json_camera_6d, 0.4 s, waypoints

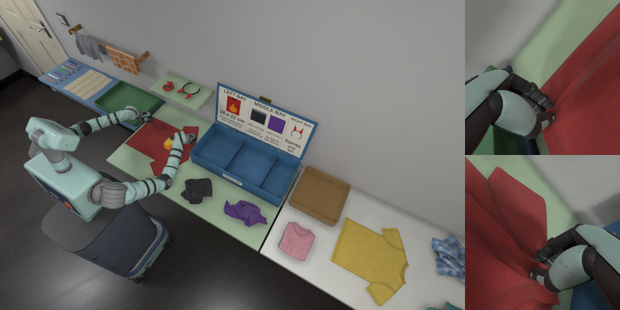R -272 -78 1703, 0 56 83, 51 -71 48, 0, tips 12 35 103, 19 46 104, 4 48 104. L -589 -236 1807, 0 55 83, -51 71 -48, 0, tips 14 -37 102, 19 -48 105, 4 -46 104. Base. Camera 1385, 1 -56 -83
{"right": {"position": [-0.272, -0.078, 1.703], "rotation": [-0.861, -0.425, 0.280, 0.509, -0.715, 0.480], "gripper": 0.000, "thumb": [0.012, 0.035, 0.103], "index": [0.019, 0.046, 0.104], "middle": [0.004, 0.048, 0.104]}, "left": {"position": [-0.589, -0.236, 1.807], "rotation": [0.858, 0.430, -0.280, -0.513, 0.715, -0.476], "gripper": 0.000, "thumb": [0.014, -0.037, 0.102], "index": [0.019, -0.048, 0.105], "middle": [0.004, -0.046, 0.104]}, "base": [0.000, 0.000, 0.000]}

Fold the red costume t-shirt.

{"right": {"position": [-0.270, -0.075, 1.707], "rotation": [-0.862, -0.424, 0.279, 0.508, -0.713, 0.483], "gripper": 0.001, "thumb": [0.016, 0.060, 0.089], "index": [0.016, 0.029, 0.096], "middle": [0.004, 0.040, 0.101]}, "left": {"position": [-0.589, -0.233, 1.811], "rotation": [0.861, 0.424, -0.279, -0.508, 0.713, -0.484], "gripper": 0.000, "thumb": [0.017, -0.060, 0.090], "index": [0.017, -0.029, 0.096], "middle": [0.003, -0.038, 0.100]}, "base": [-0.001, 0.000, 0.000]}
